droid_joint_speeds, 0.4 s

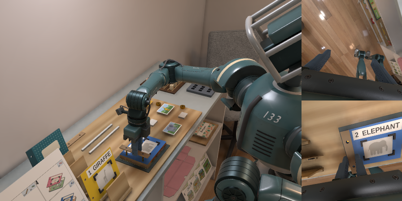R joints 66 61 -70 117 -101 94 97, 401 -263 77, 0 0 -100, -69 -72 0, 19. L joints 140 67 -123 109 -69 97 -142, 393 339 265, 0 0 -100, 0 -100 0, 110. Torso joints 354. Base. Camera 633 662 827, -25 -83 -49, -96 28 2

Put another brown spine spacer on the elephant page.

[-0.04, -0.01, -0.02, -0.02, -0.02, -0.04, -0.01, 1.00, 0.00, 0.00, 0.00, 0.00, 0.00, 0.00, 0.00, 0.00, 0.000, 0.000, 0.000, 0.000]
